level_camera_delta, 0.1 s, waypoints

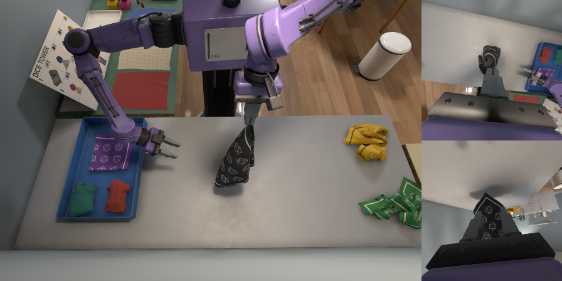R -152 826 337, 79 60 -14, 17 0 99, 40. L 92 486 286, -3 98 -22, -100 -3 1, 2. Base. Camera 1757, -1 91 42, 100 1 0

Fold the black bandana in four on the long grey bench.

R506502506499502496500 L504500500502475499498 B500500500
